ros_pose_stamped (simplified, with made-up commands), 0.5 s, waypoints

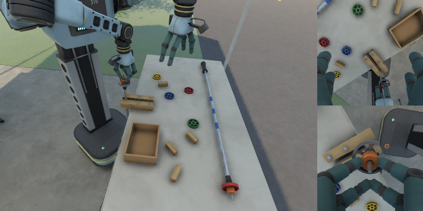R 323 22 927, 0 0 -100, -99 -15 0, 19, tips 19 -18 130, 19 18 130, -19 5 126, -19 -5 126. L 562 79 1117, 0 0 -100, 0 -100 0, 112, tips 19 66 131, 19 -66 131, -19 -66 131, -19 66 131. Base. Camera 880 -406 1399, -45 57 -69, 75 66 6
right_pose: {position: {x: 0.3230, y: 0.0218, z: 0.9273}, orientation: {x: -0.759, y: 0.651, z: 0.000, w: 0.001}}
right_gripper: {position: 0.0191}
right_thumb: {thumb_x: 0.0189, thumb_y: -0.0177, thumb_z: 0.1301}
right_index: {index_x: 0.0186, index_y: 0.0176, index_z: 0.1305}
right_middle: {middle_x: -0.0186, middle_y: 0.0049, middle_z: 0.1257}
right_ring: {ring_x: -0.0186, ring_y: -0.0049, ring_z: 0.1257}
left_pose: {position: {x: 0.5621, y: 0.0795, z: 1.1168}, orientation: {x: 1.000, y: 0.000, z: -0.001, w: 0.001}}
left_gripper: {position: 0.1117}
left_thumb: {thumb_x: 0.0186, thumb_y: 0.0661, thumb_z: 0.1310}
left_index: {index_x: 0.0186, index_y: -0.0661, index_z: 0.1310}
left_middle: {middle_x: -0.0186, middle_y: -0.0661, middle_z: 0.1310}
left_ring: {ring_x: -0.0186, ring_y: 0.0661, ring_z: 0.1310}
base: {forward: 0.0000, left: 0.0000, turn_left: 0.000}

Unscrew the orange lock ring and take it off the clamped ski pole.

right_pose: {position: {x: 0.3065, y: 0.0053, z: 0.9291}, orientation: {x: -0.999, y: 0.051, z: 0.002, w: 0.001}}
right_gripper: {position: 0.0045}
right_thumb: {thumb_x: 0.0187, thumb_y: 0.0100, thumb_z: 0.1161}
right_index: {index_x: 0.0186, index_y: -0.0213, index_z: 0.1064}
right_middle: {middle_x: -0.0186, middle_y: -0.0189, middle_z: 0.1095}
right_ring: {ring_x: -0.0186, ring_y: 0.0188, ring_z: 0.1095}
left_pose: {position: {x: 0.5628, y: 0.0796, z: 1.1159}, orientation: {x: 1.000, y: 0.000, z: 0.000, w: 0.000}}
base: {forward: 0.0001, left: -0.0001, turn_left: 0.000}
